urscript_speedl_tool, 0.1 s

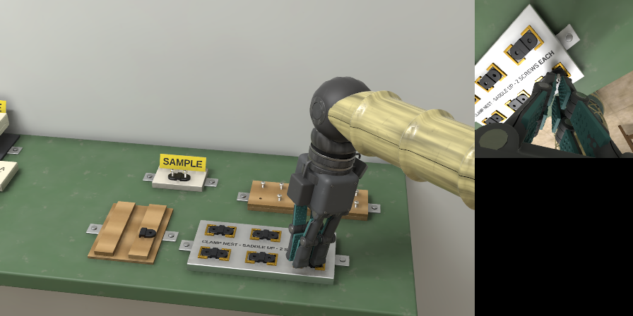R 105 687 821, -16 98 -8, 43 -1 -90, 7. Camera 1533, 0 54 84, 100 0 0

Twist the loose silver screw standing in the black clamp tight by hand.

speedl(in_tool([0.007, -0.036, 0.004, 0.36, 0.05, 1.77]), a=5)
rq_move(239)
